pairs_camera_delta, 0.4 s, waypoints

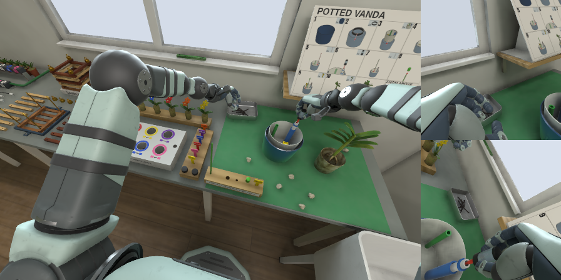R 348 -95 637, 5 52 85, -26 -82 52, 10, tips 13 29 104, 19 52 105, 5 51 106, -8 36 47. L 113 -136 664, 65 60 45, -32 77 -56, 8, tips 14 -25 90, 15 -54 92, 5 -37 62, -8 -34 56. Base. Head 15 51. Camera 1446, 0 -62 -78

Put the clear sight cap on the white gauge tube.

R: position x=+0 y=+9 z=+10 rotation rx=+0.8 ry=-0.7 rz=+0.5 grip=-10 thumb thumb_x=+2 thumb_y=+18 thumb_z=-7 index index_x=-1 index_y=-10 index_z=-3 middle middle_x=+0 middle_y=-11 middle_z=-5 ring ring_x=+0 ring_y=+0 ring_z=+0 | L: position x=+0 y=+0 z=+0 grip=-1 thumb thumb_x=+0 thumb_y=+1 thumb_z=+0 index index_x=+0 index_y=+0 index_z=+0 middle middle_x=+0 middle_y=+0 middle_z=+0 ring ring_x=+0 ring_y=+0 ring_z=-1 | base forward=+0 left=+0 turn_left=+0.0
